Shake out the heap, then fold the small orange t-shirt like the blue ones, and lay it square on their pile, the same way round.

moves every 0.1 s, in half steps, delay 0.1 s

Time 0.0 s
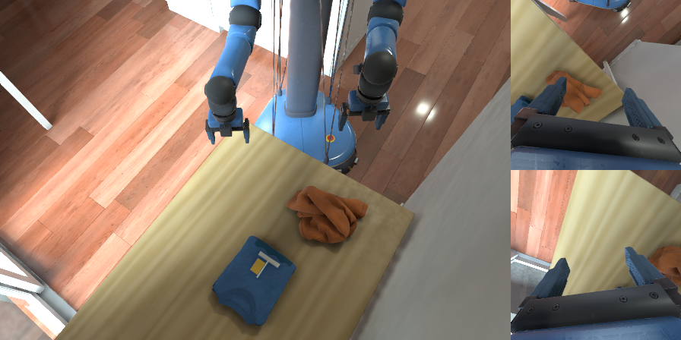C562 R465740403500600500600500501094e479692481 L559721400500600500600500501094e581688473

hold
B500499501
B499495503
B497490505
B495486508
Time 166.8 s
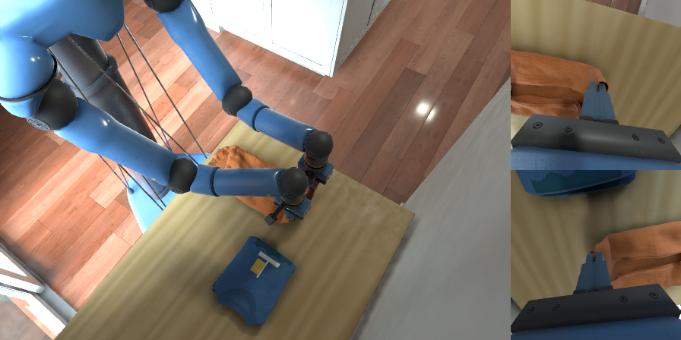C562 R511764350502600498417503555003e434724366 L529764376502600498584497445002e471724431

R500458500e500460500 L500458500e500460500
R500468500e498462502 L500470500e498462502
R500486500e496476503 L500486500e496476503
hold
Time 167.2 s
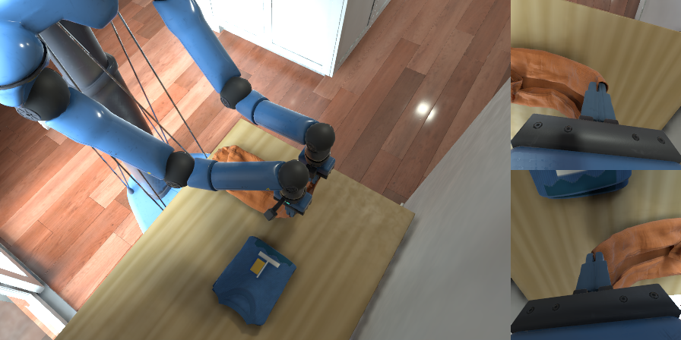C562 R511757350502600498417503555003e434717366 L529757376502600499584497445002e471717431

hold
hold
hold
hold
hold
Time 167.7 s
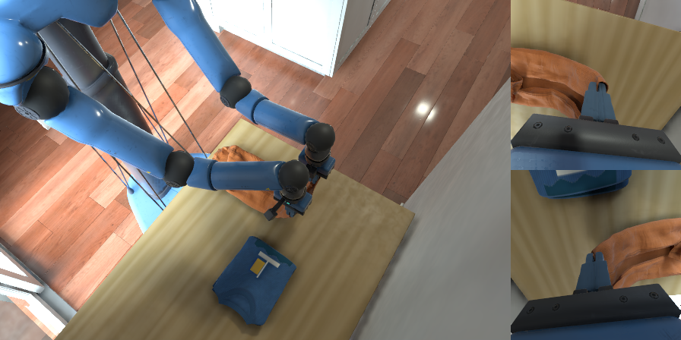C562 R511758350502600498417503555003e433716366 L529757376502600499584497445002e471716431

R489488508497498496500 L489490508497500496500
R478478516495498493500 L478480516495500493500
R467474523492500489500 L467474523494500489500
R462470526492500489500 L462470526492500487500
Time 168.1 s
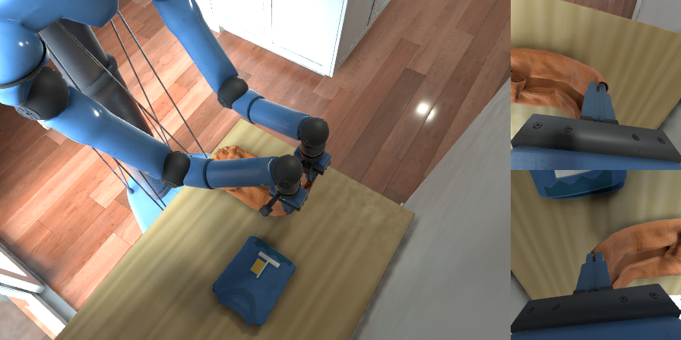C562 R508754352506600496416508554003e430719368 L526754379506600496583493445002e468719433

R460470527492500489500 L458472529492500489500
R460474527492500489500 L460476529492500489500
R458482527492500489500 L460482527492500489500
R458484529492500489500 L458484527494500489500
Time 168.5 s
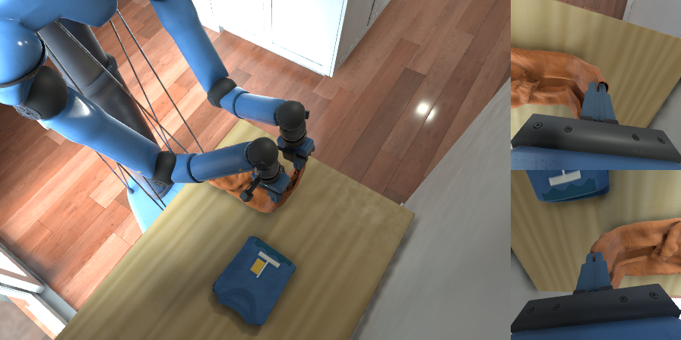C562 R498748359517598489418520554003e418728373 L515748385517598489582480446002e456729442

R456486531492500489500 L454486531494500489500
R454488531492500489500 L452488532492500489500
R452490532492500489500 L452490532492500489500
R450494532492500489500 L452494532492500489500
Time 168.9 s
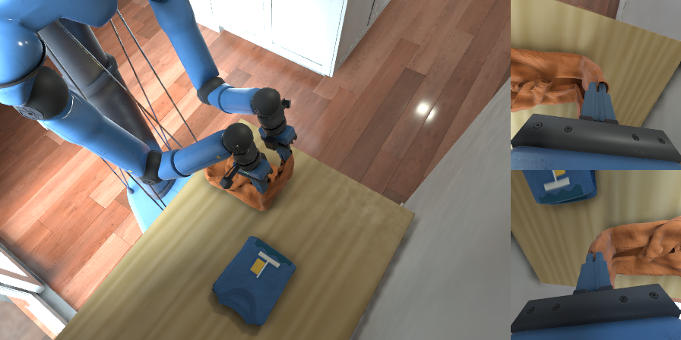C562 R489746365524596484420529552003e409733377 L506746391524596484580471447002e449734448

R452502532495500491500 L452502532495500491500
R452506532495500493500 L452506532495500491500
R452512532495500491500 L454512531495500491500
R454516531495500491500 L452516532495500493500
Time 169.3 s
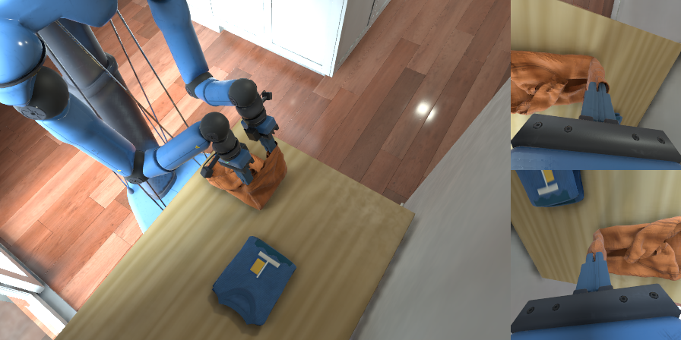C562 R478746372531593479422537551003e396737380 L496746398532593480577462449002e438738459

R454518531495500493500 L454518531495500493500
R456520529495500493500 L456520529495500491500
R458524529495500491500 L458524529493500491500
R458528529495500491500 L458528529493500493500
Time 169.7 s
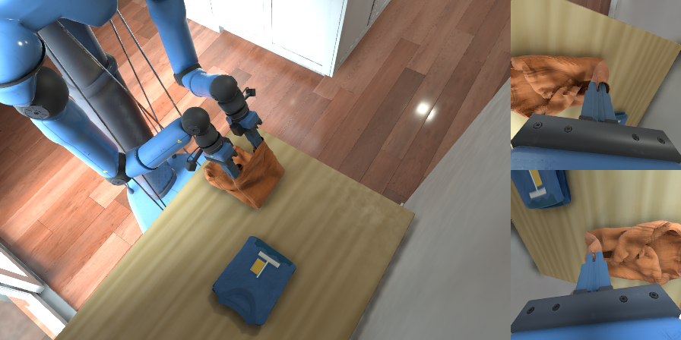C562 R468751378537590476425545549003e381740380 L485751405538589476575455451002e426740473

R460532527495500493500 L460532527495500493500
R462534526495500493500 L462534526495500493500
R465536524495500493500 L465536524495500493500
R469536519495498495500 L469536521495500493500
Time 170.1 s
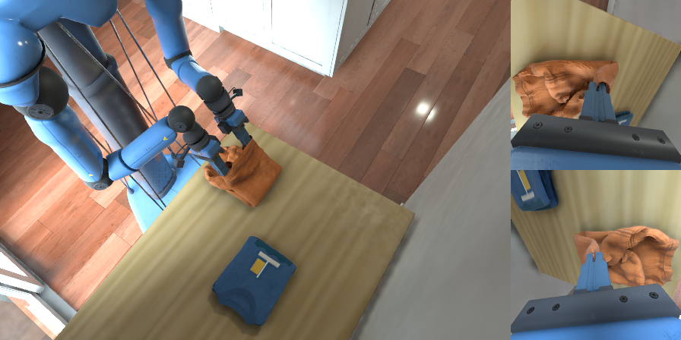C562 R459758384543586472428551547003e366740376 L476758411543586472572449453002e416738490

R473534518497498494500 L473534518495500495500
R476532516497500494500 L476534516497500494500
R480532513497500496500 L480532513497500496500
R482532513497500496500 L482530513497502496500
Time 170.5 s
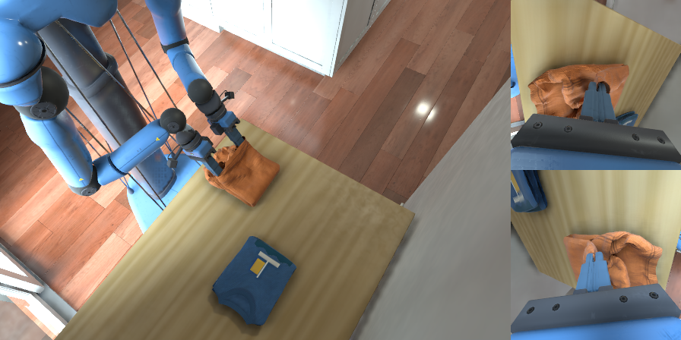C562 R453765388546583469430556545003e358739371 L470766415547583470570445454002e412734503

R485526510 L485526510497502496500
R489518506500500498500 L489518508
R494508503500500498500 L495508505
hold
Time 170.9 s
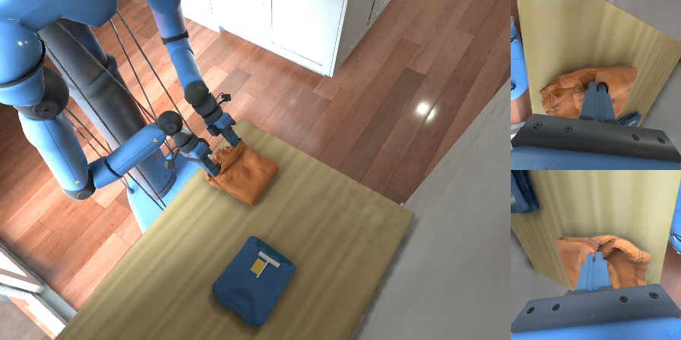C562 R450770390548582469431557545003e355738368 L468770417548582468568443455002e412731510

R500500500 L500500500
hold
L500500500500500498500
hold
R498502500 L498502500500498500500
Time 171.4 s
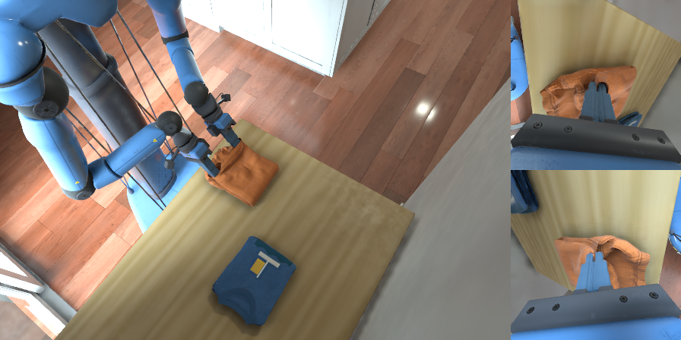C562 R450771390548582469432558545003e354738367 L468771417548582468568442455002e412731510

R496506503503500504500 L494506501503498504500
R493510505503500508500 L492510503505500507500
R489514506505500509500 L490512504505500509500
R489514506508500511500 L488514504505500509500
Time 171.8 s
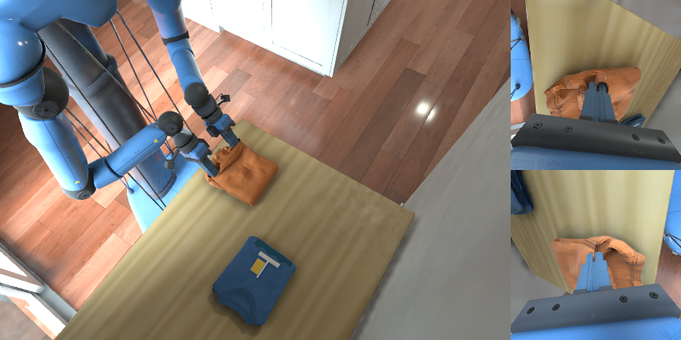C562 R449772391545584470429554546003e355738368 L466772417545584471570446454002e413731510

R489514506508500511500 L487516506508500511500
R489514508505500509500 L489514506507500509500
R491512505505500507500 L490512504505500507500
R494508503505500505500 L492508503503500506500
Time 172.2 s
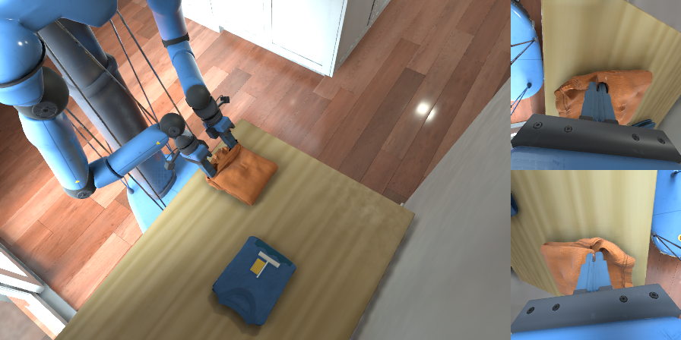C562 R446776392538589474426546548003e355738368 L464776418539589475574453451002e413732508

hold
R498500502
hold
hold
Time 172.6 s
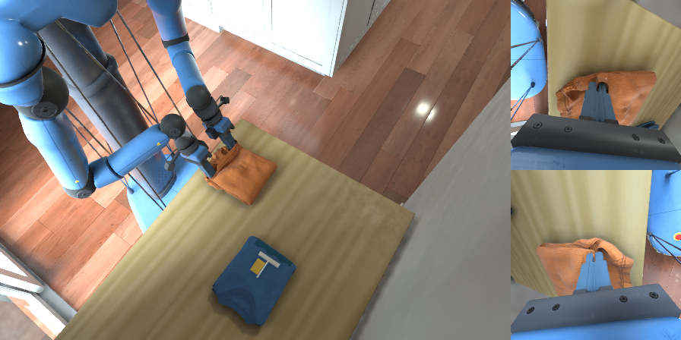C562 R445776392537590476425544549003e355738369 L463776419537589476575455451002e413732507

hold
hold
hold
hold
R500500500500500500515 L500500500500500500515
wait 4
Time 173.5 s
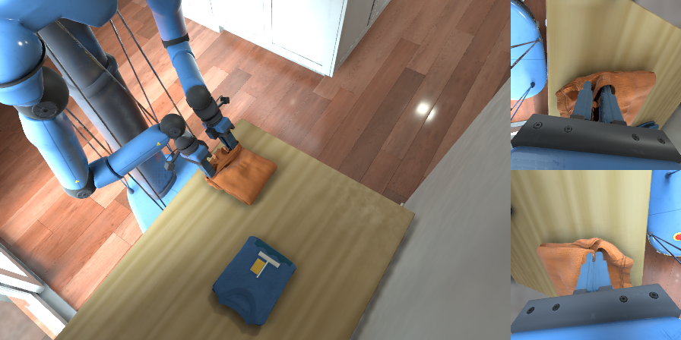C562 R446777392537590476425544549007e355738369 L463776419538589476575455451017e413732507

hold
R500498500500500502505 L500498500500500502505
R496494503501502504500 L496494503503500504500
R493488505503502506507 L493490505505500505507
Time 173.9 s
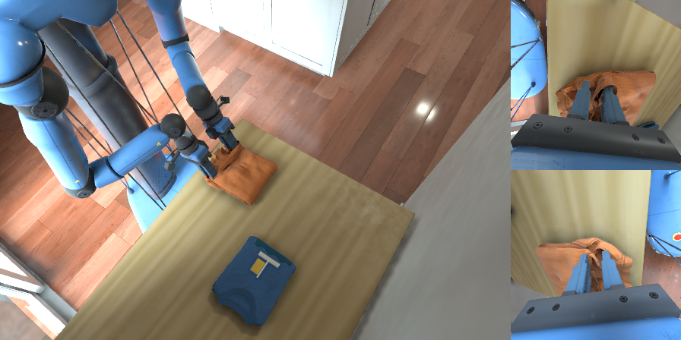C562 R445776392536590476425543549023e355738369 L463776419537590476575456451022e413732507

R491488505505500507500 L491488505505500507500
R491488505505500507509 L491488505505500509509
R491492505505500509500 L491492505505500509500
R493498505507500509509 L493498505507500509510
